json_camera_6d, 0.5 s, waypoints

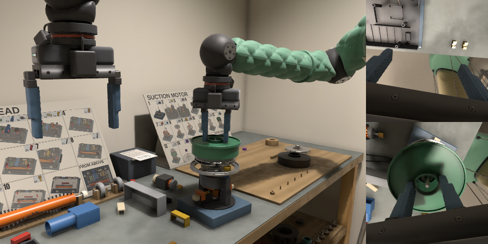R 82 37 798, -1 98 18, 97 5 -23, 41. L -165 5 498, -1 98 18, 79 -11 61, 110. Base. Camera 1204, 1 -98 -18
{"right": {"position": [0.082, 0.037, 0.798], "rotation": [0.236, -0.175, 0.956, 0.972, 0.052, -0.230], "gripper": 0.041}, "left": {"position": [-0.165, 0.005, 0.498], "rotation": [-0.618, -0.149, 0.772, 0.786, -0.107, 0.609], "gripper": 0.110}, "base": [0.000, 0.000, 0.000]}

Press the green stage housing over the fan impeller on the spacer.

{"right": {"position": [0.082, 0.066, 0.803], "rotation": [0.236, -0.175, 0.956, 0.972, 0.053, -0.230], "gripper": 0.031}, "left": {"position": [-0.165, 0.004, 0.498], "rotation": [-0.618, -0.149, 0.772, 0.786, -0.107, 0.609], "gripper": 0.110}, "base": [0.000, 0.000, 0.000]}
